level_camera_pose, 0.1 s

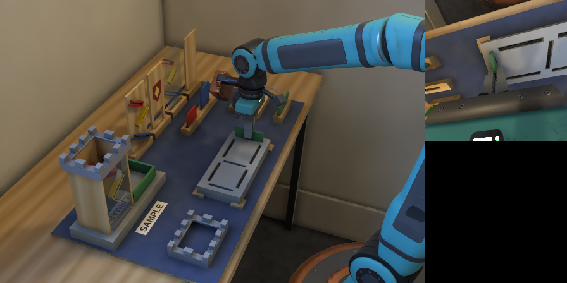R 101 784 1091, 0 100 0, -38 0 -93, 5. Camera 842, 0 60 80, 100 0 0
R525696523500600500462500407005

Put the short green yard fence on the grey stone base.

R525696523500600500462500407025
